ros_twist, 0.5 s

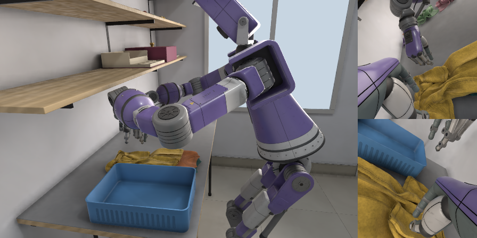R 541 -60 104, 0 0 -100, 31 95 0, 0, tips 14 36 124, 17 58 126, 7 44 74, -10 40 66. L 542 115 196, 11 2 -99, -30 95 -1, 25, tips 15 -19 124, 15 -74 126, 6 -43 74, -10 -40 66. Base. Camera 145 946 569, 19 -93 -32, -98 -19 -3

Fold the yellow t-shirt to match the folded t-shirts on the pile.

right_twist: {linear: {x: -0.015, y: 0.005, z: -0.032}, angular: {x: 0.00, y: 0.01, z: -0.31}}
right_gripper: {position: 0.014}
right_thumb: {thumb_x: 0.001, thumb_y: -0.014, thumb_z: 0.000}
right_index: {index_x: -0.004, index_y: 0.015, index_z: 0.000}
right_middle: {middle_x: 0.000, middle_y: 0.000, middle_z: 0.000}
right_ring: {ring_x: 0.000, ring_y: 0.000, ring_z: 0.000}
left_twist: {linear: {x: 0.000, y: 0.000, z: 0.000}, angular: {x: 0.00, y: 0.00, z: 0.00}}
left_gripper: {position: 0.025}
left_thumb: {thumb_x: 0.000, thumb_y: 0.000, thumb_z: 0.000}
left_index: {index_x: 0.000, index_y: 0.000, index_z: 0.000}
left_middle: {middle_x: 0.000, middle_y: 0.000, middle_z: 0.000}
left_ring: {ring_x: 0.000, ring_y: 0.000, ring_z: 0.000}
cmd_vel: {linear: {x: 0.000, y: 0.000}, angular: {z: 0.000}}
